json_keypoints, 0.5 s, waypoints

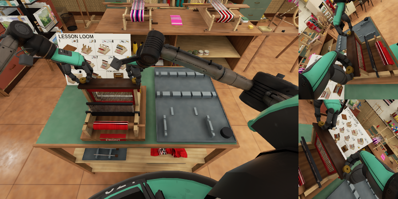R 480 -115 1044, 1 -1 -100, 98 19 1, 20, tips 14 29 124, 24 64 125, 6 64 125, -10 42 57, -22 41 51. L 556 89 1044, 0 0 -100, 0 100 0, 20, tips 15 -28 124, 24 -64 125, 6 -63 125, -10 -41 57, -21 -41 51. Base. Head -20 51. Camera 81 -26 1427, 58 -22 -79, -35 -94 1
{"right": {"points": [479.2, -114.5, 1163.7, 460.4, -119.2, 1043.6, 500.0, -111.6, 1043.8], "thumb": [14.4, 28.7, 124.2], "index": [23.9, 64.5, 124.9], "middle": [5.7, 63.7, 125.1], "ring": [-10.1, 41.5, 56.5], "little": [-21.7, 41.3, 51.2]}, "left": {"points": [557.0, 88.6, 1163.7, 556.3, 108.8, 1043.7, 556.5, 68.7, 1043.6], "thumb": [14.8, -28.2, 124.2], "index": [24.2, -63.6, 125.2], "middle": [5.7, -62.9, 125.1], "ring": [-9.9, -41.3, 57.2], "little": [-21.4, -40.7, 51.4]}, "base": [0.0, 0.0, 0.000], "head": [-0.354, 0.886]}

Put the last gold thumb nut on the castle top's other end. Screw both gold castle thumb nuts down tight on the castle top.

{"right": {"points": [479.6, -113.6, 1163.9, 458.8, -123.4, 1043.8, 502.3, -105.4, 1044.0], "thumb": [14.2, 25.3, 124.1], "index": [23.8, 68.6, 125.4], "middle": [5.7, 68.0, 125.4], "ring": [-9.1, 40.5, 57.6], "little": [-21.6, 40.2, 52.3]}, "left": {"points": [556.0, 87.3, 1163.9, 551.2, 110.6, 1044.0, 560.8, 65.4, 1043.8], "thumb": [15.1, -25.3, 123.7], "index": [24.1, -67.8, 125.2], "middle": [5.5, -66.9, 125.3], "ring": [-9.5, -41.0, 57.5], "little": [-20.9, -40.2, 51.6]}, "base": [0.0, -0.1, 0.000], "head": [-0.353, 0.885]}
